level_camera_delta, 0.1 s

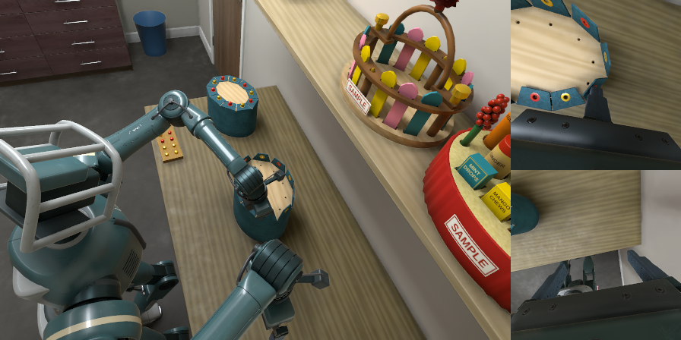R 66 668 181, 0 100 0, 33 0 -94, 110. L 98 880 522, 31 94 11, 34 0 -94, 0. Base. Camera 1080, 6 79 61, 100 -7 0

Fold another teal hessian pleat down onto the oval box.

R500500501 L502515521500500500500 B500500500
